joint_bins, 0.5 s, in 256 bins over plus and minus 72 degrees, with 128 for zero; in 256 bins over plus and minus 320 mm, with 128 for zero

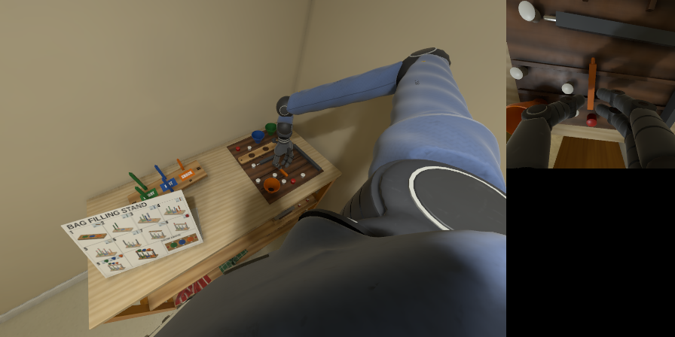R joints 88 68 -117 109 -69 -5 -145, 553 -513 81, -14 -1 -99, 8 -100 -1, 19, tips 0 -21 176, 15 20 178, -15 20 178. Torso joints 919. Base. Head -31 53. Camera 119 -49 866, 51 -31 -80, -52 -85 0

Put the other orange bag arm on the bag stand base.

127 128 128 127 129 127 127 31 128 128 128 128 128 128 128 128 128 128 128 128 128 128 128
